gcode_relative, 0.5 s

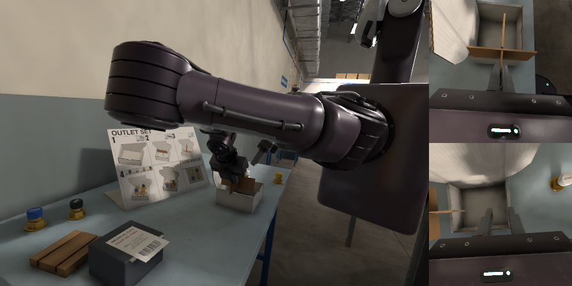R 468 -142 161, 43 16 -89, 34 -94 0, 28. L 412 58 137, 22 -63 -74, -94 -34 0, 2. Base. Camera -32 621 391, 69 -70 -18, -70 -71 8

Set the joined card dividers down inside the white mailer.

T1 G91 G1 X-18.6 Y43.5 Z2.4 A0.3 B-1.5 C0.1 S28.0
T2 G91 G1 X28.4 Y-68.6 Z-4.7 A0.0 B0.0 C0.0 S0.3
